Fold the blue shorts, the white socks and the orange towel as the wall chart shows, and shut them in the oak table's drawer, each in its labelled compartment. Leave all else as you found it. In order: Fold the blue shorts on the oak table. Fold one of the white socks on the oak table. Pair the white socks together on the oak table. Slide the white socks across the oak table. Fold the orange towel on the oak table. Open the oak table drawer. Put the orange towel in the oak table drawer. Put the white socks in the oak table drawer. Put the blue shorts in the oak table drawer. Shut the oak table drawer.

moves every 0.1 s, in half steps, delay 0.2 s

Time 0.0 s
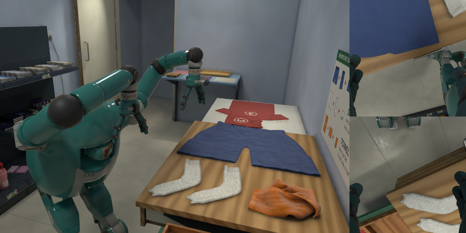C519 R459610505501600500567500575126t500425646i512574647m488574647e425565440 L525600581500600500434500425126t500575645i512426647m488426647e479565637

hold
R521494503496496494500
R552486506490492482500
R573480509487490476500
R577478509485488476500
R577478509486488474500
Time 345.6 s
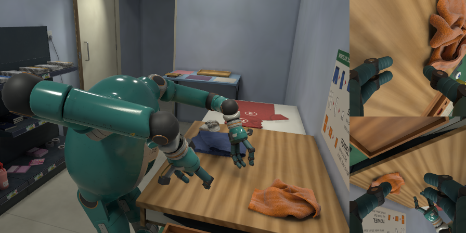C519 R517605419538582543425500566046t500468646i512531647m488531646e421543399 L574637504527583452541445427043t500531645i512471647m488470646e551603605

L509522423492502494500
L506514452
L503504484
hold
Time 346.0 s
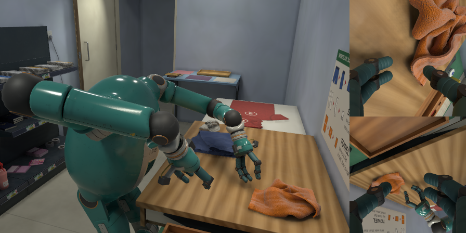C519 R517605419538582543425500566046t500468646i512531647m488531646e421543399 L576643484529579446538439430043t500531645i512471647m488470646e552608591

hold
L500506496495500498500t500496500i500505500m500504500
L501514492489500495500t500495500m500505500
L502520490487500494500t500495500i500505500
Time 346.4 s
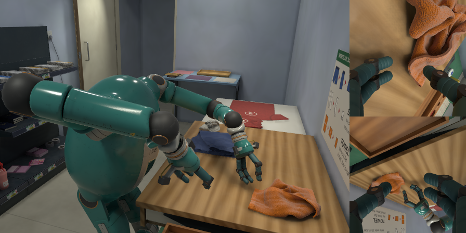C519 R517605419538582543425500566046t500468646i512531647m488531646e421543399 L577643484530579446537438431043t500530645i512471647m488470646e552609589

L504518491488500492500t500496500i500504500m500504500
L503518488488500492500t500497499i500503499
L503516488487500494500t500490497i500508498m500508498
L506512487t500498500i500502500m500501500
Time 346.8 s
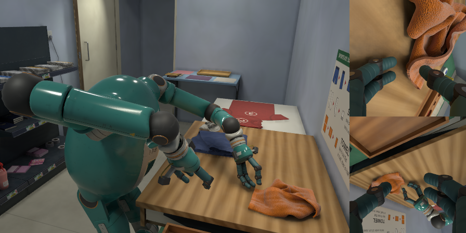C519 R517605419538582543425500566046t500468646i512531647m488531646e421543399 L577646481533572439534431437031t500525645i512477647m488476646e550614591

L509502484496500498500t500494499i500506499m500505499
L511498481t500504502i500497501m500498501
L511500481
L510498483
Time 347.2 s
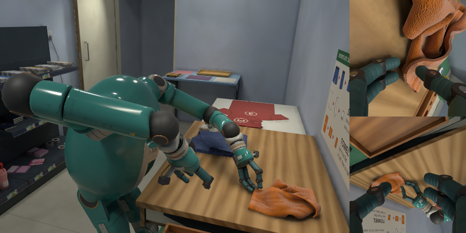C519 R517605419538582543425500566046t500468646i512531647m488531646e421543399 L579648478535568436533427440020t500519644i512482646m488480646e549617590

L510498483
L510500483
L509500484
L507498490
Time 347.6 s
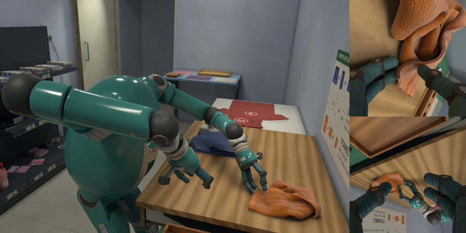C519 R517605419538582543425500566046t500468646i512531647m488531646e421543399 L581648475535568436533427440027t500523646i512479647m488478646e549616586

hold
L500500500
hold
Lt500495500i500504500m500504500
L500502500i500505500
Lt500494500i500505500m500505500
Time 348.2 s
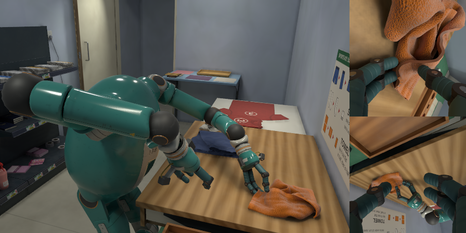C519 R517605419538582543425500566046t500468646i512531647m488531646e421543399 L582648472535568436533427440027t500523646i512478647m488478646e550616584

Lt500494500i500505500m500505500
Lt500495500i500505500m500504500
Lt500495500i500505500m500505500
Lt500495500i500505500m500505500
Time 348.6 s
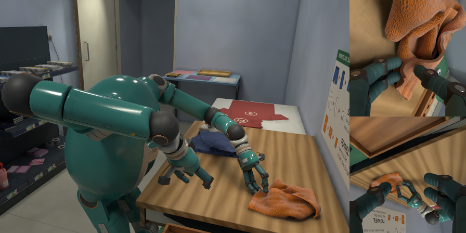C519 R517605419538582543425500566046t500468646i512531647m488531646e421543399 L582648472535568436533427440016t500516646i512484647m488483646e550616584

Lt500495500i500505500m500505500
Lt500495500i500505500m500505500
Lt500495500i500505500m500505500
Lt500494500i500506500m500505500
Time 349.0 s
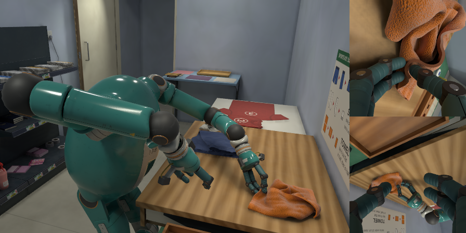C519 R517605419538582543425500566046t500468646i512531647m488531646e421543399 L582648472535568436533427440004t500510646i512490647m488489647e550616584

Lt500493499i500507499m500506499
Lt500497498i500508498m500507499
Li500504498m500508499
Lt500490496i500508497m500506497
Lt500479491i500514494m500512494
Lt500471484i500521489m500518489
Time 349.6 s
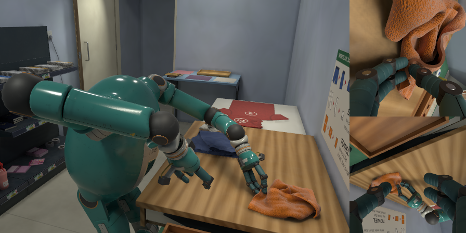C519 R517605419538582543425500566046t500468646i512531647m488531646e421543399 L582648472535568436533427440001t500511647i512493648m488493648e550616584

Lt500469481i500524487m500522488
L501500498t500470482
Lm500521489
hold
L500502500
hold
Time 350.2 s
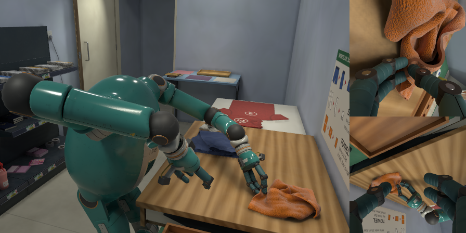C519 R517605419538582543425500566046t500468646i512531647m488531646e421543399 L582648472535568436533427440000t500508647i512492648m488493647e550616584

L501502498
L501502498
hold
hold
hold
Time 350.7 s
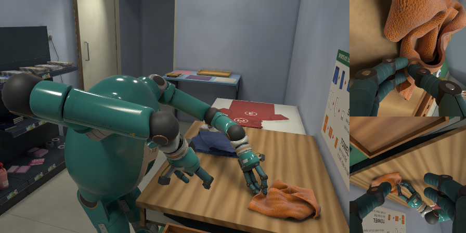C519 R517605419538582543425500566046t500468646i512531647m488531646e421543399 L582648472535568436533427440000t500508647i512492648m488493647e550616584

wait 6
L501486503498500499500
L499472506
L499464508496500498500
L498464510
L500466511496500498500
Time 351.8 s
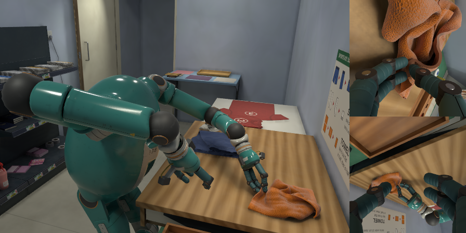C519 R517605419538582543425500566046t500468646i512531647m488531646e421543399 L583645473535568435532426441000t500508647i512492648m488493647e550615584

L499464508
L499466508496500498500
L499462508
L497452516495500496500e508478521
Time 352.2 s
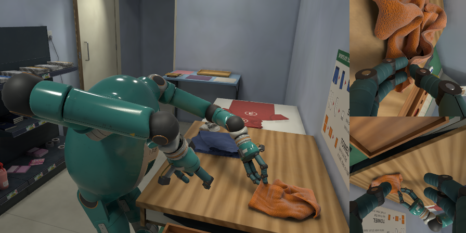C519 R517605419538582543425500566046t500468646i512531647m488531646e421543399 L582638475536566434531425442000t500508647i512492648m488493647e551613587

L495438522492500494500e506474531
L492432527489500495500
L492430527489502495500
L492434527489502495500
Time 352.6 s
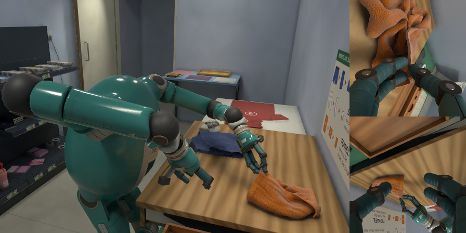C519 R517605419538582543425500566046t500468646i512531647m488531646e421543399 L582627478538562431529421446000t500509647i512492648m488493647e552609591

L493432525489500495500
L493432525489500495500
L493432525490500493500
L493432525490500493500
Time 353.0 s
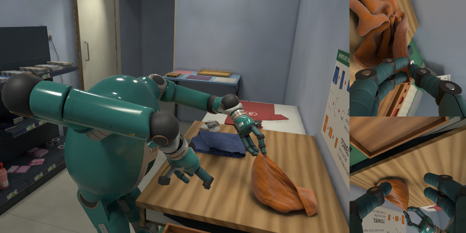C519 R517605419538582543425500566046t500468646i512531647m488531646e421543399 L580612484540554426526416452000t500509647i512492648m488493647e552604598

L493432525489500495500
L493432525489500495500
L492432527489500495500e501468527
L490432526491500496500e499466526
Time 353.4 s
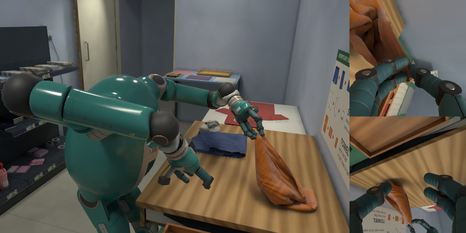C519 R517605419538582543425500566046t500468646i512531647m488531646e421543399 L579597489542547422522412459000t500509647i512493648m488493647e552600603

L491432525492500494500
L490428522492500494500
L490434522491500496500
L489432524491500496500i500523488
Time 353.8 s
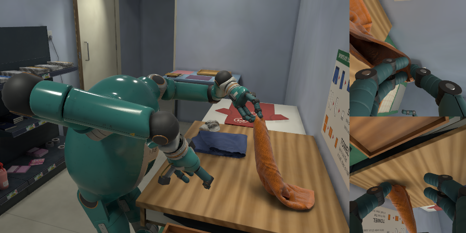C519 R517605419538582543425500566046t500468646i512531647m488531646e421543399 L577582495544539419518408465000t500509647i512493648m488493647e552593609

L488432526491500496500
L489430524491500496500
L489432524491500496500
L491432525492500494500
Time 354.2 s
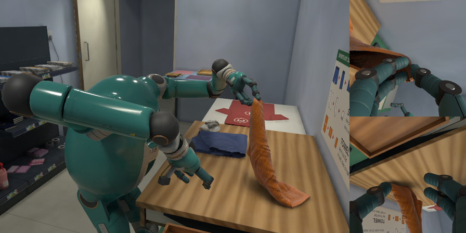C519 R517605419538582543425500566046t500468646i512531647m488531646e421543399 L575569499545534417516406470000t500509647i512493648m488493647e551588612

L491432525492500494500
L489432524491500496500
L490432522491500496500e495468511
L490430522489500495500e494468513
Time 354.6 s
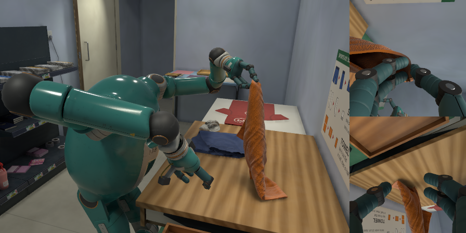C519 R517605419538582543425500566046t500468646i512531647m488531646e421543399 L573552505546526415512403477000t500509647i512493648m488493647e551582615

L490434522491502496500
L493462515495500498500
L498486505
hold
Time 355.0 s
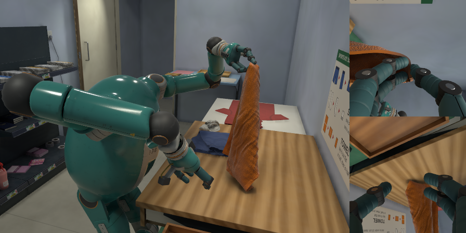C519 R517605419538582543425500566046t500468646i512531647m488531646e421543399 L570538510547519413509402484000t500509647i512493648m488493647e550576617

hold
hold
hold
hold
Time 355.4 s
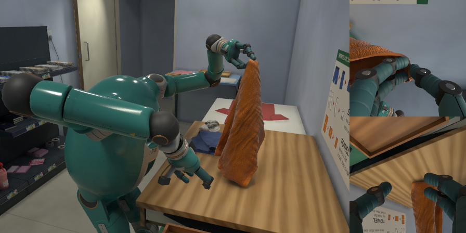C519 R517605419538582543425500566046t500468646i512531647m488531646e421543399 L570536510547517413509402485000t500509647i512493648m488493647e549575617

hold
hold
hold
hold
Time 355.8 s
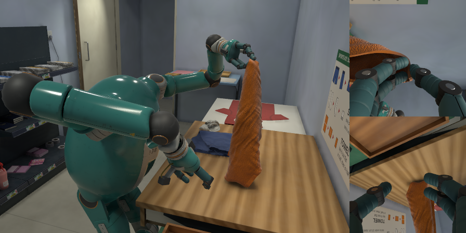C519 R517605419538582543425500566046t500468646i512531647m488531646e421543399 L570536510547517413508402485000t500509647i512493648m488493647e549575617

hold
hold
hold
hold
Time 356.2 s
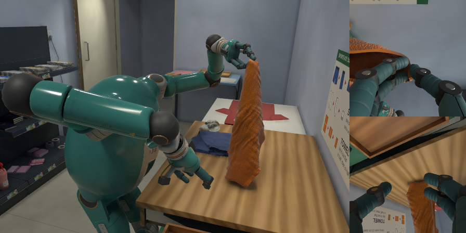C519 R517605419538582543425500566046t500468646i512531647m488531646e421543399 L570536510547517413509402485000t500509647i512493648m488493647e549575617

hold
hold
hold
hold
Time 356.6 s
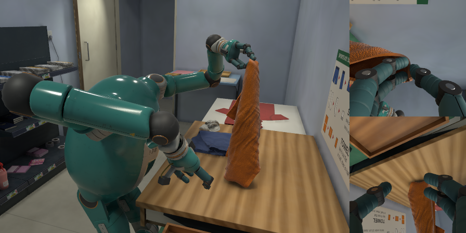C519 R517605419538582543425500566046t500468646i512531647m488531646e421543399 L570536510547517413509402485000t500509647i512493648m488493647e549575617

hold
hold
hold
hold
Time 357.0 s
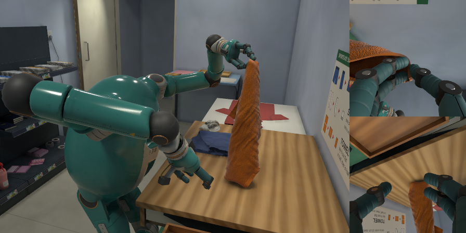C519 R517605419538582543425500566046t500468646i512531647m488531646e421543399 L570536510547517413509402485000t500509647i512493648m488493647e549575617

hold
hold
hold
hold
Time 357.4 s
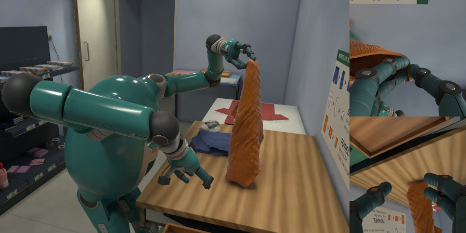C519 R517605419538582543425500566046t500468646i512531647m488531646e421543399 L570536510547517413509402485000t500509647i512493648m488493647e549575617

hold
hold
hold
hold
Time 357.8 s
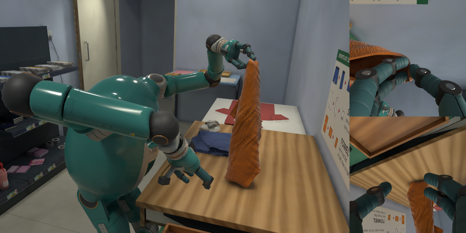C519 R517605419538582543425500566046t500468646i512531647m488531646e421543399 L570536510547517413509402485000t500509647i512493648m488493647e549575617

hold
hold
hold
hold
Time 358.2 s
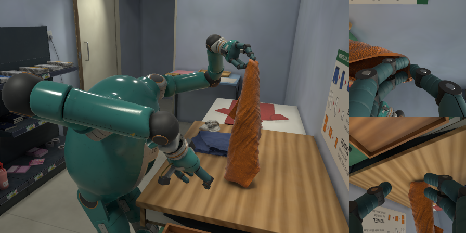C519 R517605419538582543425500566046t500468646i512531647m488531646e421543399 L570536510547517413509402485000t500509647i512493648m488493647e549575617

hold
hold
hold
hold
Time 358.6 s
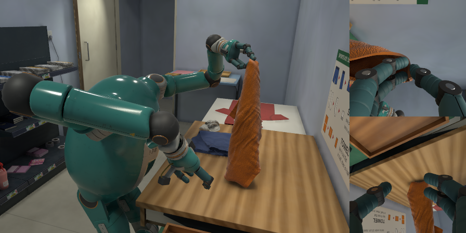C519 R517605419538582543425500566046t500468646i512531647m488531646e421543399 L570536510547517413509402485000t500509647i512493648m488493647e549575617

hold
hold
hold
hold
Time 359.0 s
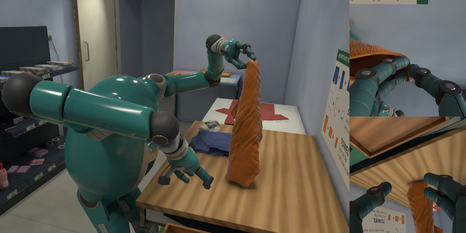C519 R517605419538582543425500566046t500468646i512531647m488531646e421543399 L570536510547517413509402485000t500509647i512493648m488493647e549575617

hold
hold
hold
hold
